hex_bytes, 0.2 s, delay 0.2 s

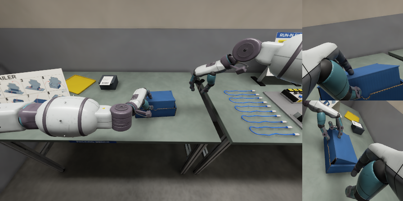R 254 386 479, 0 100 -1, -86 0 52, 16, tips 21 33 153, 23 83 155, 9 55 93. L -4 462 462, 44 79 43, 7 45 -89, 22, tips 23 -28 154, 22 -86 155, 9 -55 83. Base. Camera 586, 0 70 72, 100 0 0

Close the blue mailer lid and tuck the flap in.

800800800800800800DD8800800800800800800800800800808819803683800732BC98058468007F4795802800800832800800800
